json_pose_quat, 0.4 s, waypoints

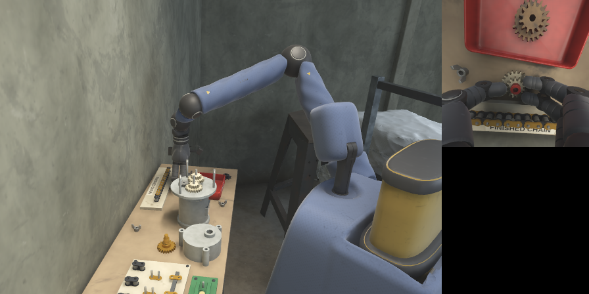R 695 42 19, 0 0 -100, -70 72 0, 25, tips 0 -26 158, 15 22 160, -15 22 160. Base. Camera -308 811 695, 66 -65 -38, -69 -72 4
{"arm": {"position": [0.695, 0.042, 0.019], "rotation": [0.001, 0.377, -0.926, 0.000], "gripper": 0.025, "thumb": [0.000, -0.026, 0.158], "index": [0.015, 0.022, 0.160], "middle": [-0.015, 0.022, 0.160]}, "base": [0.000, 0.000, 0.000]}

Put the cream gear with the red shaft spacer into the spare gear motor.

{"arm": {"gripper": 0.010, "thumb": [0.000, -0.020, 0.156], "index": [0.015, 0.018, 0.158], "middle": [-0.015, 0.017, 0.158]}}
